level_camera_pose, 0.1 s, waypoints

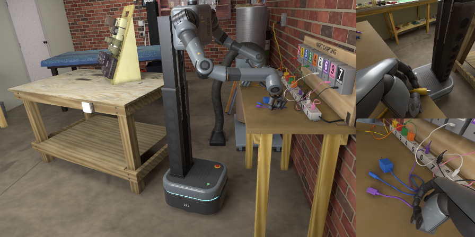R 487 555 1335, -21 94 27, 87 6 48, 0, tips 18 45 108, 25 57 109, 6 45 64, -14 43 56. L 453 578 1916, -39 87 31, 45 -11 88, 0, tips 17 -33 108, 25 -55 110, 6 -44 75, -13 -40 66. Base. Camera 1438, -3 39 92, 100 8 0
R622639584479594527587506548000t500500500i500500500m500500500r500500500 L613645729461587531545489588000t500500500i500500500m500500500r500500500 B500500500

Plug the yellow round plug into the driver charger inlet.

R622639584479594527587506548001t502516489i499485490r500499501 L613646729460586532544488589001t501497498i500504497m500500497r500500498
